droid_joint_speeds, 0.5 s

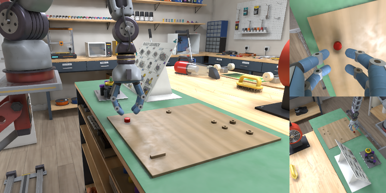R joints 39 34 135 -31 10 1, 507 -266 60, -2 -10 -100, 98 -18 0, 30, tips 18 -24 146, 18 23 147, -18 23 147, -18 -23 146. Torso joints 520. Base. Camera 287 -894 289, 40 88 -27, 91 -41 0

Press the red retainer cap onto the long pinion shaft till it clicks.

[0.00, 0.17, -0.02, -0.69, -0.11, 0.70, 0.76, 0.000, 0.000, 0.000, 0.000, 0.000, 0.000, 0.000, 0.000, 0.000, 0.000, 0.000, 0.000, 0.000, 0.000, 0.000, 0.000]
